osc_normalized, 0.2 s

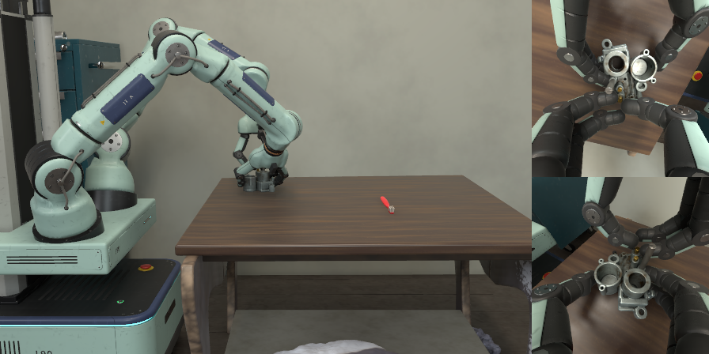R 518 177 526, -33 69 -64, 90 44 1, 74, tips 0 -48 176, 15 45 178, -15 53 178. L 517 237 553, 0 0 -100, -94 -35 0, 0, tips 0 12 160, 15 -12 161, -15 -4 157. Camera 648 -1616 863, -6 98 -18, 100 5 -2

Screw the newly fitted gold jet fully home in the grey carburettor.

[0.000, 0.000, 0.000, 0.000, 0.000, 0.000, 0.21, 0.000, 0.000, 0.000, 0.000, 0.000, 0.000, 0.000, 0.000, 0.000, -0.012, -0.006, 0.000, 0.000, 0.000, 0.515, 0.87, 0.000, 0.032, 0.000, 0.000, -0.029, -0.001, 0.000, -0.050, 0.009]
